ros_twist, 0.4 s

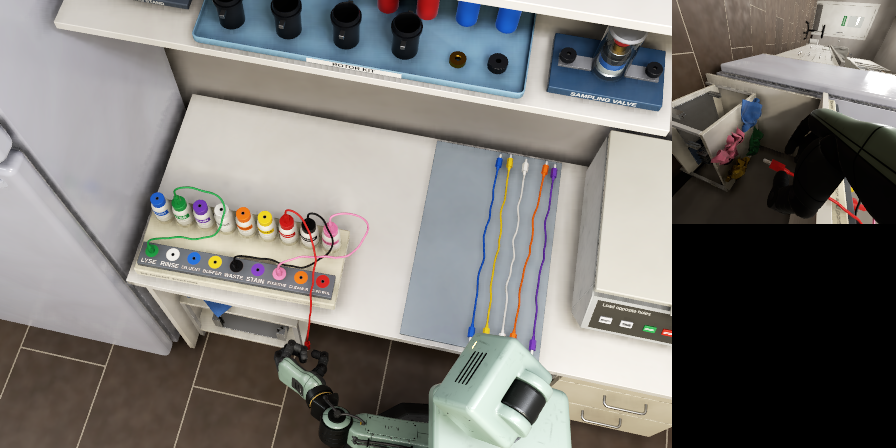R 317 346 658, 86 -15 -48, 17 99 -1, 18, tips 22 30 129, 23 82 130, 8 52 90, -13 48 80. Base. Camera -177 210 2530, 41 4 -91, 6 -100 -2

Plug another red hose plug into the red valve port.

twist: {linear: {x: 0.043, y: -0.006, z: -0.012}, angular: {x: 0.00, y: 0.00, z: 0.00}}
gripper: {position: 0.018}
thumb: {thumb_x: 0.000, thumb_y: 0.000, thumb_z: 0.000}
index: {index_x: 0.000, index_y: 0.000, index_z: 0.000}
middle: {middle_x: 0.000, middle_y: 0.000, middle_z: 0.000}
ring: {ring_x: 0.000, ring_y: 0.000, ring_z: 0.000}
cmd_vel: {linear: {x: 0.000, y: 0.000}, angular: {z: 0.000}}
